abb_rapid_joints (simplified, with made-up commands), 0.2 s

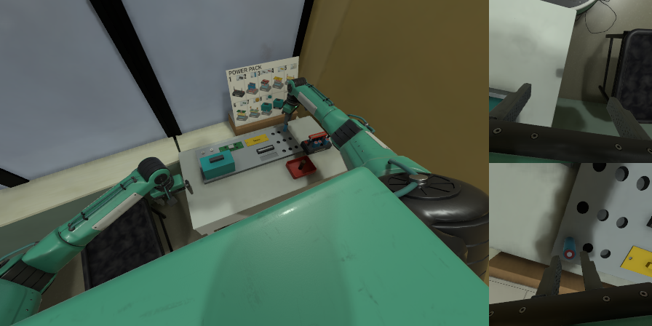R joints 49 42 -38 50 54 -86 -32, 682 -553 844, 0 0 -100, -46 89 0, 28. L joints 43 34 -68 110 52 -96 67, 473 122 845, 0 0 -100, 0 100 0, 110. Torso joints 716. Base. Camera 120 -30 1494, 50 -23 -83, -41 -91 0
T_ROB_R: MoveAbsJ [49.0,41.9,-37.6,50.4,54.0,-86.5,-31.6], v10, fine, tool0;
T_ROB_R: g_MoveTo 27.6;
T_ROB_L: MoveAbsJ [42.8,33.6,-67.6,110.3,51.9,-95.9,66.8], v10, fine, tool0;
T_ROB_L: g_MoveTo 110.0;
Set_torso [715.8];
Set_base [0.0,0.0,0.0];

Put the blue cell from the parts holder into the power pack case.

T_ROB_R: MoveAbsJ [48.9,40.6,-37.8,47.3,53.5,-84.3,-33.0], v100, fine, tool0;
Set_base [0.0,-0.1,0.0];
